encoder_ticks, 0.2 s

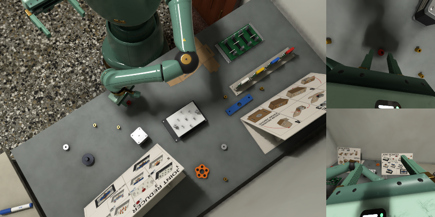R joints 111 44 -49 135 -131 70 21, 440 -32 520, 60 78 -14, 79 -57 22, 110. L joints 92 24 -94 96 -147 112 102, 527 115 46, 9 19 -98, 90 -44 0, 39. Torso joints 204. Base. Camera 806 327 1241, -22 -4 -98, -18 98 0
3314,2552,1494,3587,553,2845,2281,110,3098,2320,981,3145,379,3320,3204,39,204,0,0,2048

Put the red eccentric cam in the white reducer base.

3315,2552,1495,3586,554,2845,2281,110,3091,2315,974,3134,379,3305,3209,39,203,0,0,2048
